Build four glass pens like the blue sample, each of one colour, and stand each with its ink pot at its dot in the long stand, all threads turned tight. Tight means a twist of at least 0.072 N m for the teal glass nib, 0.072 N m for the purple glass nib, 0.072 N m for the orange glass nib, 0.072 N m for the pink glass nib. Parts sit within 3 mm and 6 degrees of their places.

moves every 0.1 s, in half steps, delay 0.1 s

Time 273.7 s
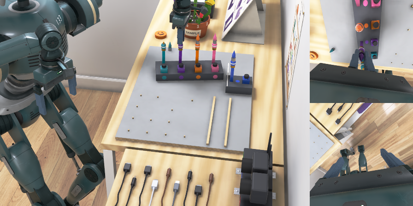C536 R431719551500600500440500420110e364675522 L527751700500600500461500408015e470691749

L500500500499610501500
L500500500497612500500
L500500500497612500500
L500500500499610501500
L499500499500608500500
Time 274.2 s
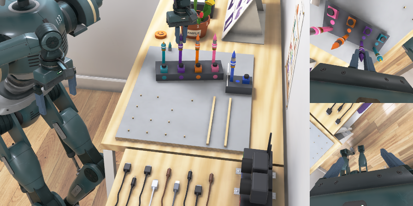C536 R431719552500600500440500420110e364675522 L527751700500600500401500485015e470693750

L499500499500610500500
L500500500499612501500
L500500500499610501500
L500500500499612501500
L500500500499612501500
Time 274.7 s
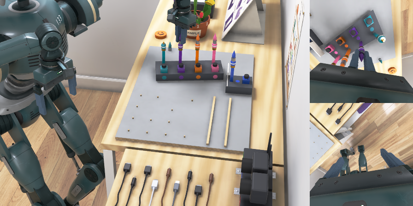C536 R431719552500600500440500420110e364675522 L527751700500600500436500577015e470693750

L500500500499610501500
L500500500500610500500
L500500500500610500500e501512501
L500500500500602500510
L500498500499564501508
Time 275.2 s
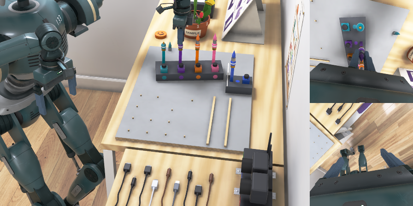C536 R431719551500600500440500420110e364675522 L527751700500600500533500595015e471695750

L500498500500522500500
L500500500
L500500500500492500500
L500500500500454500500
L500500500500414500500
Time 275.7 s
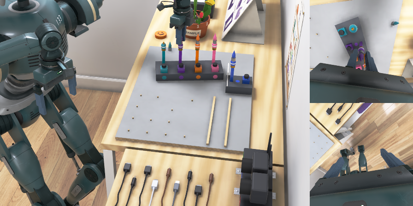C536 R431719551500600500440500420110e364675522 L527751700500600500545500590023e471695750

L500500500500392500500
L500500500500388500500
L500500500501388499500
L500500500503390500500
L500500500500390500500
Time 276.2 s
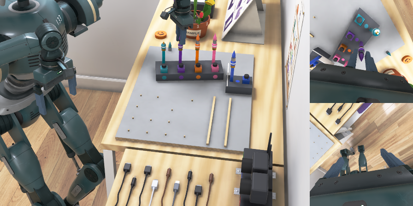C536 R431719552500600500440500420110e364675522 L527751700500600500441500581023e471694750

L500500500500390500500
L499500501501390499500e500502500
L500500500501388499500
L500500500501388499500
L500500500500390500500
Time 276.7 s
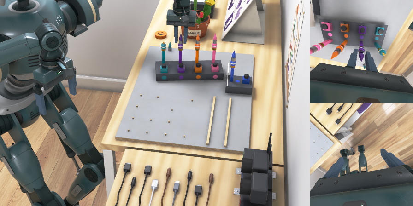C536 R431719552500600500440500420110e364675522 L527751700500600500400500502023e470693750

L500500500500390500500
L500500500500388500500
L500500500501388499500
L500500500503390500500
L500500500501390501500
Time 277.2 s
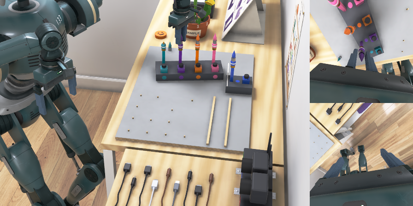C536 R431719551500600500440500420110e364675522 L527751700500600500456500410023e470691749

L500500500500390500500
L500500500501388499500e499500501
L500500500501388499500
L500500500501392499500
L500500500501390499500
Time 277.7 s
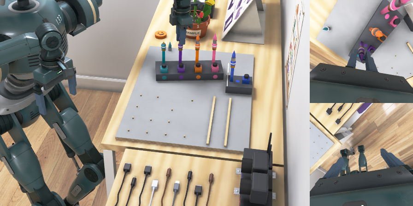C536 R431719552500600500440500420110e364675522 L527751700500600500545500411023e470691749

L500500500500388500500
L500500500500390500500
L500500500500390500500
L500500500501388501500e501500499
L500500500501390501500
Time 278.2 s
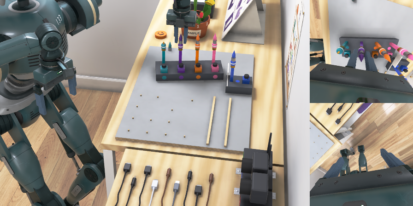C536 R431719551500600500440500420110e364675522 L526751700499600500600501503023e470689749

L500500500501398499500
L500500500501436499500
L500500500500476500500
hold
L500500500
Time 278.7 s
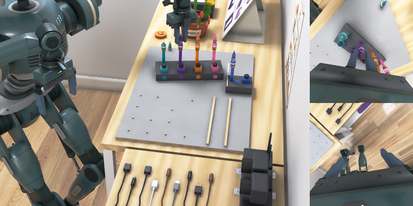C536 R431719551500600500440500420110e364675522 L527751700500600500586501550023e470688749

L500500500500500500489
hold
L500500500
hold
L500500500500508500500
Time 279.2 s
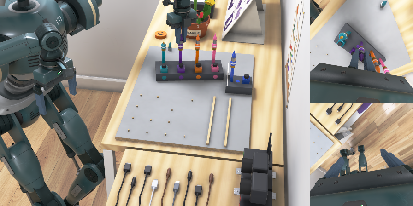C536 R431719552500600500440500420110e364675522 L527751700500600500586501551015e470688749

L500500500500546500496
L500500500500588500500
L500500500499608501500
L500500500499608501500
L500500500499610501500
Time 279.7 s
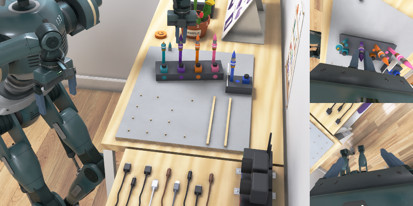C536 R431719551500600500440500420110e364675522 L527751700499600500599500489015e470689749

L499500499500610500500
L499500499500610500500e499510504
L500500500499610501500
L500500500499612501500
L500500500499610501500
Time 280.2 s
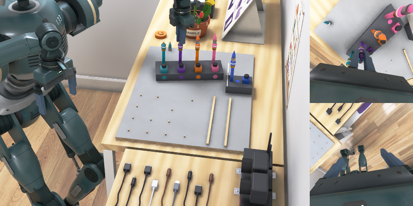C536 R431719552500600500440500420110e364675522 L527751700499600500542500409015e470691749

L500500500499610501500
L500500500499610501500
L499500501497612500500
L499500501497610500500
L500500500500610500500
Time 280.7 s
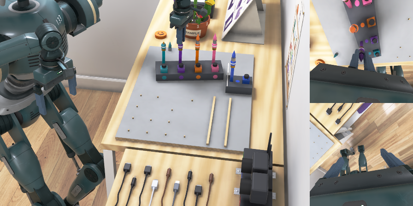C536 R431719551500600500440500420110e364675522 L527751700500600500444499417015e470692749

L500500500500610500500e501510501
L500500500499612501500
L500500500499610501500
L500500500499612501500
L500500500499610501500
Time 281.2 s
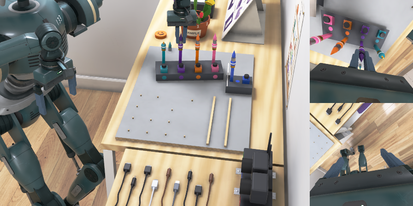C536 R431719551500600500440500420110e364675522 L527751700500600500400500505015e470693750

L500500500499610501500
L499500499499610501500
L500500500500612500500
L500498500500612500500
L500498500499610501500
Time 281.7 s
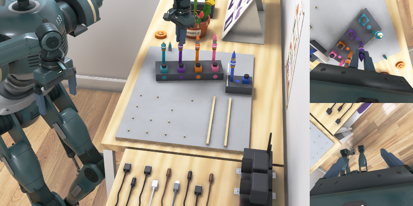C536 R431719551500600500440500420110e364675522 L527751700500600500461500592015e470694750

L500498500499612501500
L500498500500612500500e501510501
L500498500500602500510
L500498500500564500508
hold
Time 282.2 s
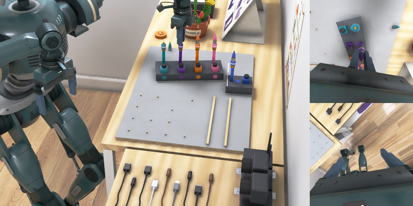C536 R431719552500600500440500420110e364675522 L527751700500600500547500588024e471695750

L500500500500504500500
L500502500500494500500
L500502500500454500500
L499500501500412500500
L499500501500394500500
